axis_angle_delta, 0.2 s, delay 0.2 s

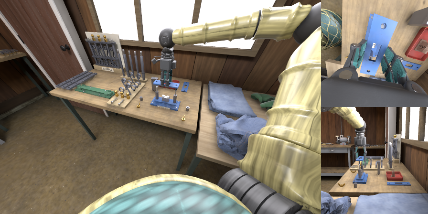R 669 -283 179, 0 0 -100, 76 -65 0, 50. Base. Head -21 42. Camera 128 -31 512, 69 -27 -67, -37 -93 0

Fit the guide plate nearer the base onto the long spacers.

position: -0.1 0.0 -0.4; rotation: -0.86 -0.49 -0.10 0.1; gripper: 3.6
base: 0.0 0.0 0.0
